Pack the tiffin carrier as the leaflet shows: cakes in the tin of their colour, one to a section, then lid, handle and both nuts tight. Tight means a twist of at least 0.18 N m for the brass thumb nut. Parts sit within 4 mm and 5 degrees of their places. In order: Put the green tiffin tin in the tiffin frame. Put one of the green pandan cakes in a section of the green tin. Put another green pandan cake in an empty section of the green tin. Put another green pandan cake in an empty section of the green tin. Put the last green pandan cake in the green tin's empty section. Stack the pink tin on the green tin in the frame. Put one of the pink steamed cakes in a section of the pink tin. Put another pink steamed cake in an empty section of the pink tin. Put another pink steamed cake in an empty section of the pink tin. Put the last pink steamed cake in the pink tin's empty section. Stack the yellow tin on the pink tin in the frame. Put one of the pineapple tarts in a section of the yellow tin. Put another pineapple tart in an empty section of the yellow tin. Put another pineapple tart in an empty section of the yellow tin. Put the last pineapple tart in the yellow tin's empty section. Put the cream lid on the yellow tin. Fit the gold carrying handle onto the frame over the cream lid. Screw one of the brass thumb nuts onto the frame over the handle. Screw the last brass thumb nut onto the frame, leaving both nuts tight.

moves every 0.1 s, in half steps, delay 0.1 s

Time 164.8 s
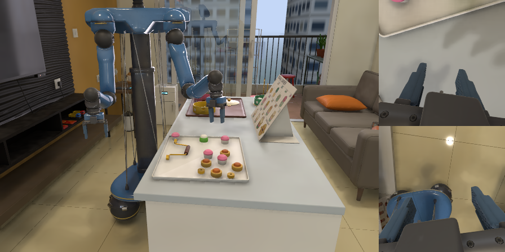C520 R374640600501600495402500483094e371605679 L532618591505599491417509555050e499588662

L445500412510520504500
L448500417508518503500
L456500427505518503500
L470500447503512502500
L482498469502506501500
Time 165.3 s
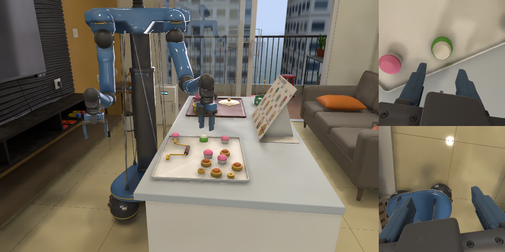C520 R373640600501600495402500483094e371605679 L518619569500600500428500569050e496573644

L493498486500504500500
hold
hold
hold
L500500500
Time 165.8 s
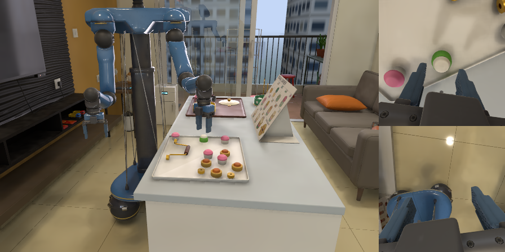C520 R374640600501600495402500483094e371605679 L516619566500600500430500571050e496571643

L500504500
L500514500
L502528501
L502540501
L502540501500500500497
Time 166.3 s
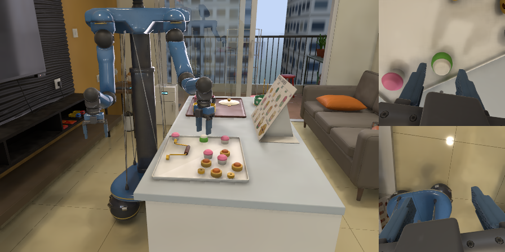C520 R374640600501600495402500483094e371605679 L516623566500600500430500571050e496572643

L499532502
L499518502
L500506500
L500500500500500500497
hold
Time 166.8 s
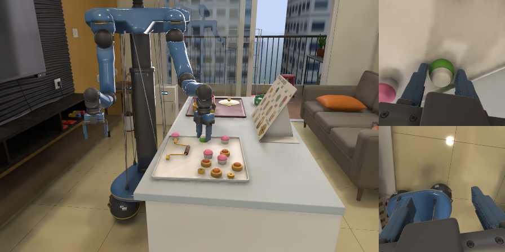C520 R374640600501600495402500483094e371605679 L516629566500600500430500571044e496572643

L500498500500500500497
hold
L500500500500500500497
hold
L500500500500500500497
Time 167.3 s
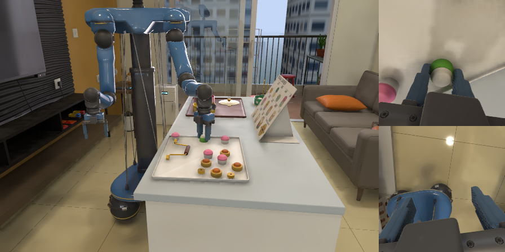C520 R374640600501600495402500483094e371605679 L516629566500600500430500571038e496572643

hold
hold
L499500502500500500497
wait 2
L500486500500500500497
L500474500
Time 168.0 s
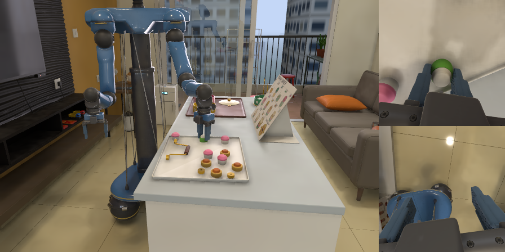C520 R374640600501600495402500483094e371605679 L516629566500600501430500571034e496572643

L501468498
L502470501
L500480500500500500497
hold
L500498500
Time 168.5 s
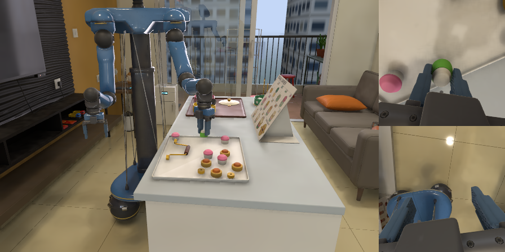C520 R374640600501600495402500483094e371605679 L516622566500600500430500571033e496572643

hold
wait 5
B496501500
B485505500
B470510500
L501492510497500501500 B458514500
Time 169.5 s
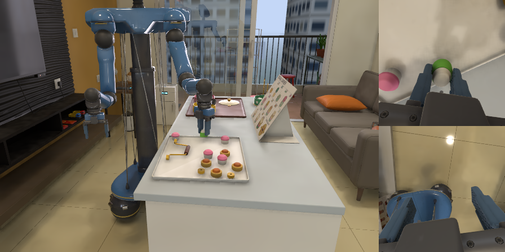C520 R374641605501600496402500483094e372605685 L517623572500600501430499571032e497571650

B451516500
B450517500
B456515500
B467511500
B481506500
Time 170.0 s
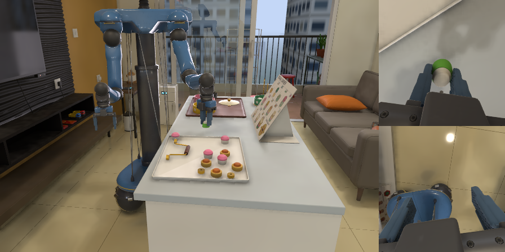C520 R378639633501600494402500483094e376605711 L521621600500600499430500571032e501572675

hold
hold
hold
hold
L501496506
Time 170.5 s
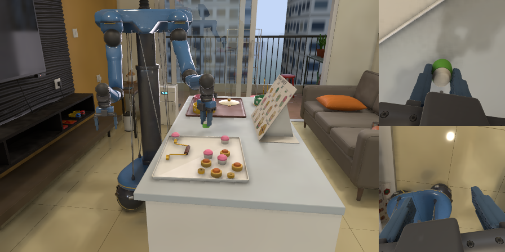C520 R378640633501600495402500483094e376605712 L521623599500600500430500571032e501572677

hold
hold
hold
hold
hold
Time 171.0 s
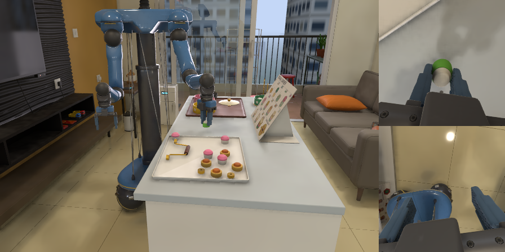C520 R378640633501600495402500483094e376605712 L521622600500600500430500571032e501572677

L507498512
L516496527
L529496547498502499500
L542494565497502498500
L553494581494502498500
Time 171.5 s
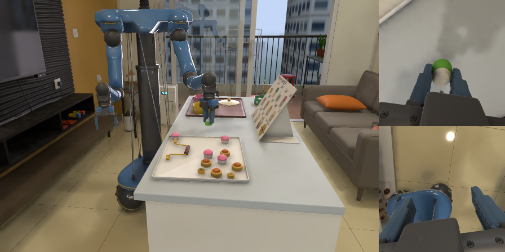C520 R378640633501600495402500483094e376605712 L528621609501600498430502572032e503580685

L557494586492502497500
L559494590492502495500
L560492588493502493500
L560492588491502492500
L558494587492502490500
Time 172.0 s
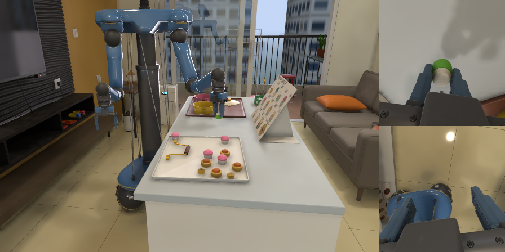C520 R378640633501600495402500483094e376605712 L544619633506599489432512572032e506593704

L560494588492502490500
L562492589493500488500
L560492588494500487500
L560492588496502488500
L562492589498502489500
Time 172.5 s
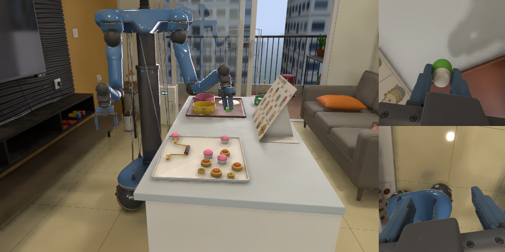C520 R378640633501600495402500483094e376605712 L561617657516597482435524572032e506600720

L562492589500500488500
L559494590502500489500
L559492590504500490500
L559492590505500492500
L561492591507500493500
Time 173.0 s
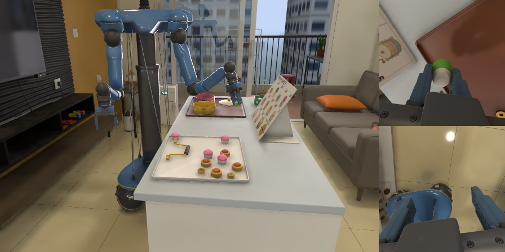C520 R378640633501600495402500483094e376605712 L578615681524596483438529573032e508601729

L563494590509502494500
L564494589509502496500
L567492585510500499500
L569492582511500502500
L571494579510500506500
